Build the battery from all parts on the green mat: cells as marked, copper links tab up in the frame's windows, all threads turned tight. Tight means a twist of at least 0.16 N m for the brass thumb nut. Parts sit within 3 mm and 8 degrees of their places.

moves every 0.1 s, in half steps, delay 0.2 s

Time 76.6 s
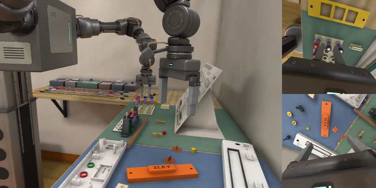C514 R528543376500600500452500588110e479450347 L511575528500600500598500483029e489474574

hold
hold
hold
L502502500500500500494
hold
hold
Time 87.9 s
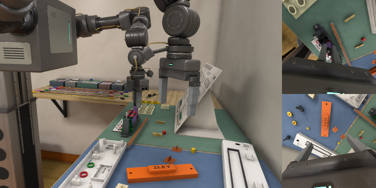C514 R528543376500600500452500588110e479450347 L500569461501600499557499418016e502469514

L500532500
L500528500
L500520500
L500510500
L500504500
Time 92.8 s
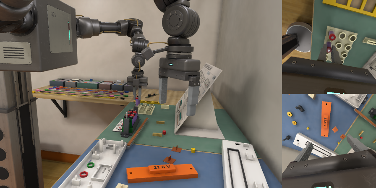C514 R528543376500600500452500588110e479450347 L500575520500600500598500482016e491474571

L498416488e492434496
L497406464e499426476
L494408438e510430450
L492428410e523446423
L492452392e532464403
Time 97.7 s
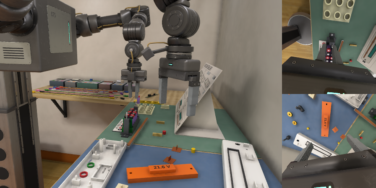C514 R528543376500600500452500588110e479450347 L497561478500600500595500468021e501463532

L513500630500546502500e463496624
L513504628500546500500e457500616
L515508628500544500500
L515522618502542500500
L512534604502536500500
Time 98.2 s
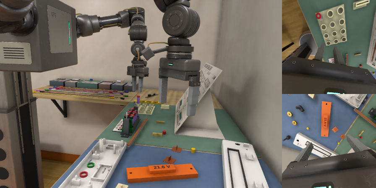C514 R528543376500600500452500588110e479450347 L500561512500600500574500433030e491461567

L507542570502526500500e474548557
L503540538500514500500
L502524512
L502510504
hold
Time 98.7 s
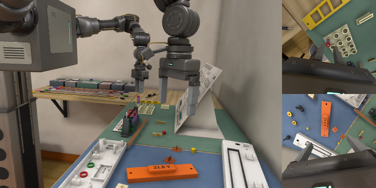C514 R528543376500600500452500588110e479450347 L502568530500600500558500418030e485468579

hold
hold
L500510500
L500520498
L500528498
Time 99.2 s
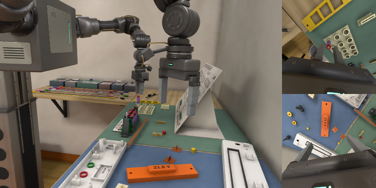C514 R528543376500600500452500588110e479450347 L503570530500600500557500418030e485469579

L500528498
L498522500
L500514500500502498482
hold
L500504500500500500500
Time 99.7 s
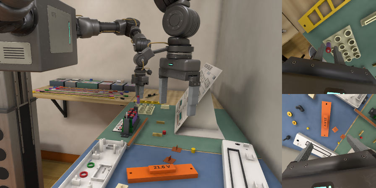C514 R528543376500600500452500588110e479450347 L503575530500600500557500418030e486473579

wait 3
L500502500500500500494
hold
hold
L500484500
L500464500
L500436496
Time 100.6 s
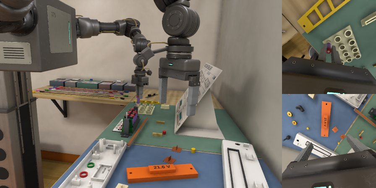C514 R528543376500600500452500588110e479450347 L503575530500600500557500418015e486473579

L497418486
L497406466
L498408440e512430455
L499428414
L500452394
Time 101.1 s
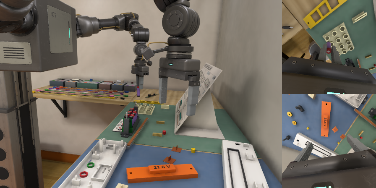C514 R528543376500600499452501588110e479450347 L502559526501600500557499418015e485464579

L497476382
L497490378
L497498378e540494386
L497500380e531494385
L497500380
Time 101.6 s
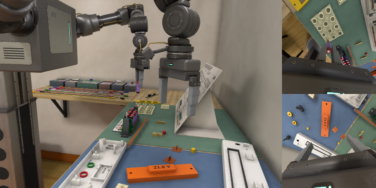C514 R528543376500600500452500588110e479450347 L502551501500600500557500418015e494456558

L497502380
L497514386
L498532400
L499560428
L498580460
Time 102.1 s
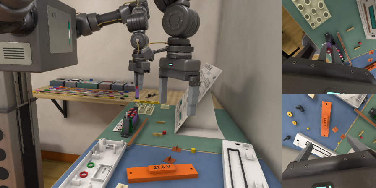C514 R528543376500600500452500588110e479450347 L502552473500600500557501418015e500456531

L499576486
L500556498e506536488
L500528502
hold
hold
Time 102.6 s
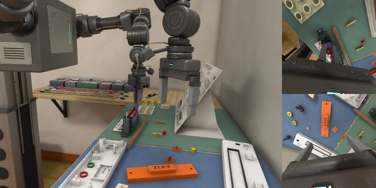C514 R528543376500600500452500588110e479450347 L502567466500600500557500418015e502468519

hold
hold
L500504500
L500510500
L498516500498500498500
L500520500
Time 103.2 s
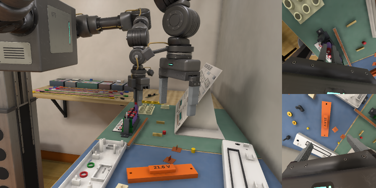C514 R528543376500600500452500588110e479450347 L502568466500600500557500418015e502469519

L500526500
L500532500
L498528500
L500520500
hold
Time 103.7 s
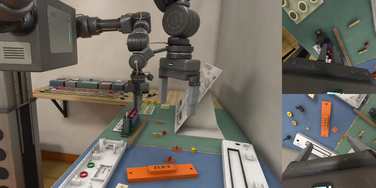C514 R528543376500600500452500588110e479450347 L501574466501600499557499418015e503473519

hold
hold
L500500500500500500510
L500500500500500500505
hold
hold
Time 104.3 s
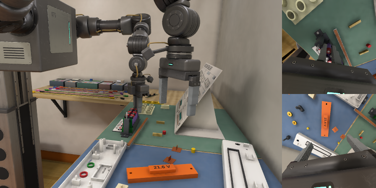C514 R528543376500600500452500588110e479450347 L502576466501600499557499418021e503475518

L498492500
L498474500
L503466518500486502500
L508468548502462502500
L513480582502438502500
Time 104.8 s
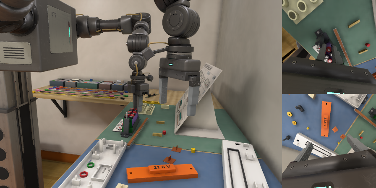C514 R528543376500600500452500588110e479450347 L501572466501600499559499419020e503473520

L514488604502424502500e496494596
L515492637506418502540e490492610
L494498510498504500500 B500500500
hold
hold
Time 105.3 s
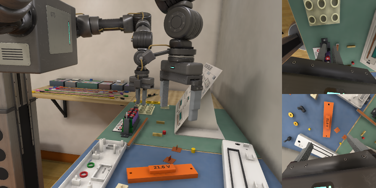C514 R528544374500600500453500588110e479450347 L505570480500600498589499454033e502472537

hold
R501508482 L501502484502500500460
R498500496
hold
R498494510
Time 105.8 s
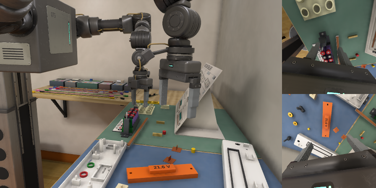C514 R528544374500600500453500588110e478450346 L503570471500600496580498440044e503473529

R504502502 L512498502
R510508496 L520498495500500498540
L520492495500500496540
L516480497500500496536
L502468502
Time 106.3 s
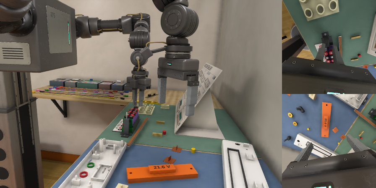C514 R528543375500600500453500588110e478450346 L502570472499600496580498440033e503473529

L496458502504500498500
L496460502506500500500
L500466500508500502500
L502480500506500502500
hold
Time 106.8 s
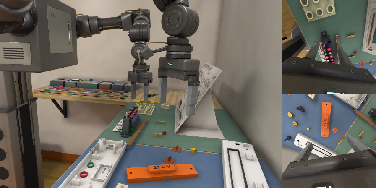C514 R528543375500600500453500588110e478450346 L503562472501600498580498440061e502468528

hold
hold
hold
L503498516500488500500
L505494536500474500500
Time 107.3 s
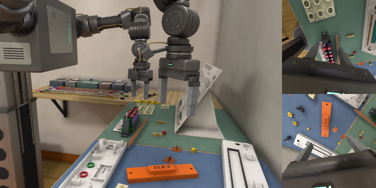C514 R528543375500600500453500588110e478450346 L503560472500600500580500440061e502465527

L509494566500452500500
L512496590500436500500e491500586
L514498608500422500500e484498605
L516498613500418500500
L517500615500414500500
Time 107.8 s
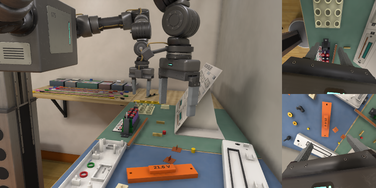C514 R528543375500600500453500588110e478450346 L506559487500600500597500475061e500465542

L517498617500414500500
L515500616500414500500
L515500616502416500500e458492592
L517500615502416500500e453484586
L519500615500414500500e449486582
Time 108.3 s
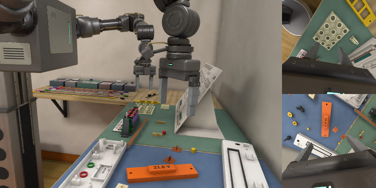C514 R528543375500600500453500588110e478450346 L509559512500600500593500537061e494467564

L517506615500414500500e447504582
L516516613500416500500e451516572
L514538608502422500500
L514560596500430500500
L509580568500450500500
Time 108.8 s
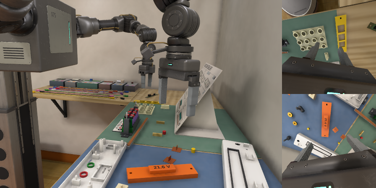C514 R528543375500600500453500588110e478450346 L513561539500600500547500588061e482466583

L506586544502468498500
L503574522502484498500
L502554508
L502526502500498500500
L500510498
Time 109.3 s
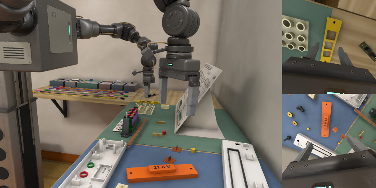C514 R528543375500600500453500588110e479450346 L515579552500600500516500599061e478478590

hold
hold
hold
L498510500
L498520502
L498530502
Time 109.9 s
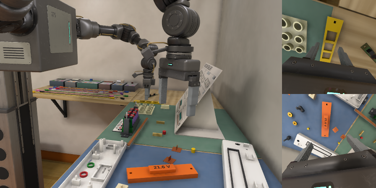C514 R528543375500600500453500588110e479450346 L515581552500600500516500599061e479481589

L502530502
L500524500
L500514500500498498481
hold
L500504500
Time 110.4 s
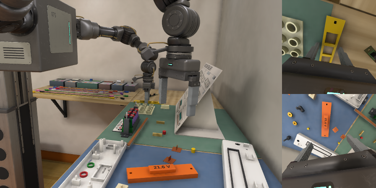C514 R528543375500600500453500588110e479450346 L515588552500600500516500599060e479485588

L500502500
hold
R500500500 L500502500500500500494
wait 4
R500496510500488500500 L500482500
R501494520500474500460 L500460498500502500500
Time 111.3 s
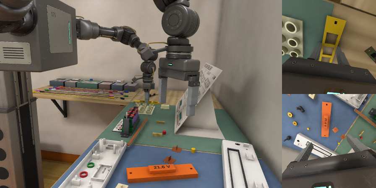C514 R528543375500600500453500588110e478450346 L515588552500600500515500599046e479485589

R502500538500454500460 L498426490500506500500
R500516548500442500460e519512523 L493404478500510500500
R500554544500444500460e527546517 L490396452500522500500
R501590532500458500460 L485408425500534502500
R503616516502476500460 L482436397500548502500e540456446
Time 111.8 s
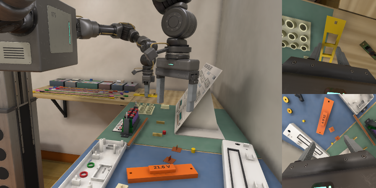C514 R528544383500600499428501570085e480450350 L514574550501600500520500598046e478479590

R502620510502486500460 L479462381500554502500e551466430
R500612504500494500465 L477484377500558502500e557480418
R498600504500496500500 L473494373500560500500e558490406
R500576502 L473498373500560500500e556494400
R500554500 L473500373500560500500e552494394
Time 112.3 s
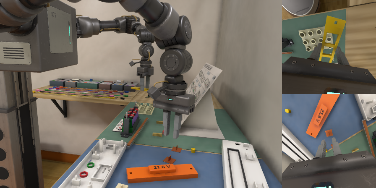C514 R528572386499600500418500557014e488469354 L509562522500600500561500579046e489468573

R500526500 L475500373500560500500e546494390
L475500371500560500500
R500500500 L475500373498560500500
L473500375498558500500
L473500375498560500500
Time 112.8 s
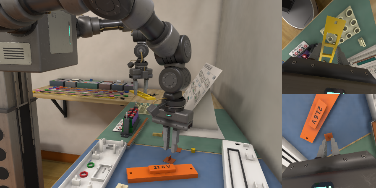C514 R528579386500600500417500556014e489474354 L504562495500600501589499546046e498468552

L475500373500560500500e511496373
L477500377500556500500e501492372
L478500387500552500500
L483504415500540500500
L488504442498528500500
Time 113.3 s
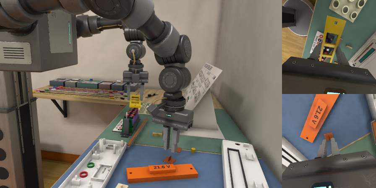C514 R528579386500600500417500556014e489474354 L497563463500600501600500495046e502467517

L495504472498514500500
hold
L500500500
hold
hold
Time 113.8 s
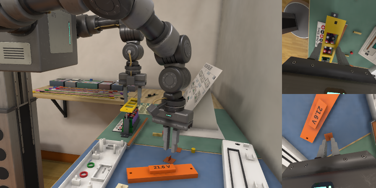C514 R528579386500600500417500556014e489474354 L496563455500600500598500483046e501468510

L500506502
L500512502502500500500
L502516502
L500518502
L500526500
L500532500
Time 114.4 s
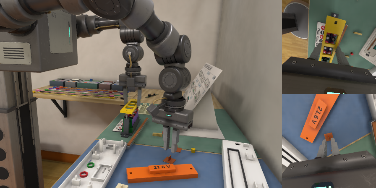C514 R528579386500600500417500556014e489474354 L496565455500600501598500483046e501469509

L500528500
L500520502
hold
hold
hold
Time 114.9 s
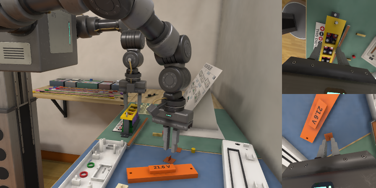C514 R528579386500600500417500556014e489474354 L496571455500600500598500482046e502474509

hold
L500504500502500500510
L500504500500500500509
hold
hold
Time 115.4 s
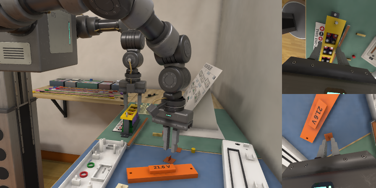C514 R528579386500600500417500556014e489474354 L496571455500600500598500482046e502474509

R500504500 L498490500
R500514500e500520496 L498474500
R500526500e500534496 L504452508500496500500
R500532500500498500500e502538496 L517432521500492500500
R502528500 L536428543500484500500
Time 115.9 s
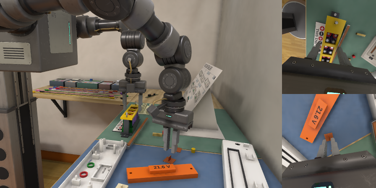C514 R528581386500600500417500556014e489478354 L496569455500600500598500482055e502471510

R502518502 L553438564500476500500
R500512502500500498485 L563460582500470500500
R500504502 L572478589500466500500e497482584
L574490591500466500500
R500500500 L576498591500464500500
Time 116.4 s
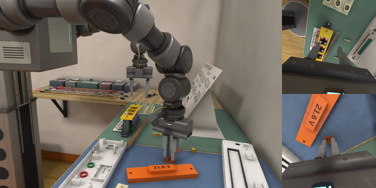C514 R528586386500600500417500556014e489482354 L505556466500600500600500497055e502463522

L574500593500464500500
L574500591500464500500
L574500593502466500500
L574500591502466500500
L574500591500466500500e492502540
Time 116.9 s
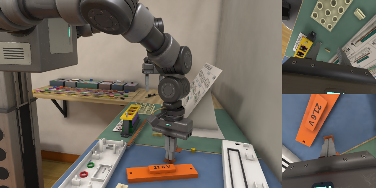C514 R529586386501600500417500556000e489482354 L522555488500600500597500525055e500463540

L574500591500464500500
L572500589500466498500
L565502581500468498500
L555504568500474498500
L540504548502482500500
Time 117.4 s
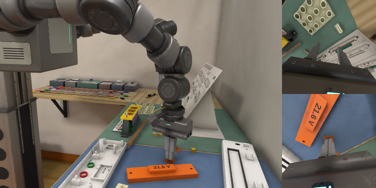C514 R529586386501600500417500556000e489482354 L539555509500600500586500551055e499464550

L523504529502490500500
L510502512
hold
hold
R498484500
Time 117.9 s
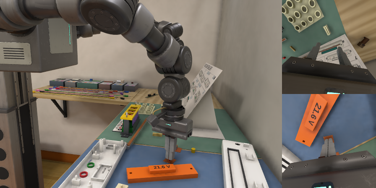C514 R529586386501600500417500556000e489482354 L548556520500600500578500563055e499467551

R498462502
R496432510500498500500
R489414524500496500500e496436500
R478410551500492500500e501432514
R469422575498488502500e507444528
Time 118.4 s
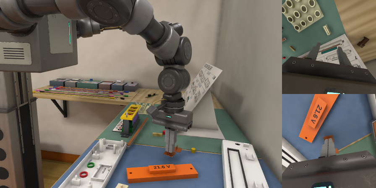C514 R528578387501600500417500555000e488478353 L548556520500600500578500563055e499467551

R462448596498486502500e516468543
R458470608500484502500e520478553
R454490612500482500500
R454496612500482500500
R452500612500482500500
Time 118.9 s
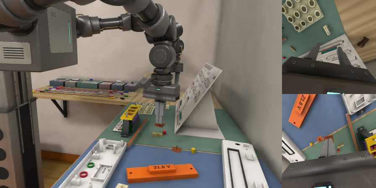C514 R520564407500600500411500546000e490467360 L548556520500600500578500563055e499467550

R452500614500482500500
R452500614500482502500e520502591
R454500614502484502500e516502593
R452500614502482500500e510500602
R452502612502482500500
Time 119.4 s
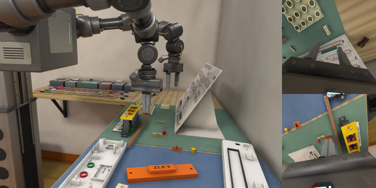C514 R508564436500600500405500532000e496467383 L548556520500600500578500563055e499467550

R456504606500482500500
R462506598500486500500
R471510573500488500500
R480514549
R491510522
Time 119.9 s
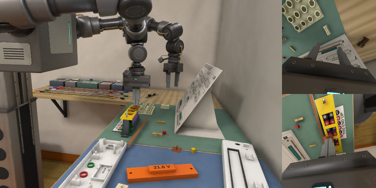C514 R498565460500600500402500519000e497469405 L548556520500600500578500563055e499467551

hold
R498500500
hold
hold
hold
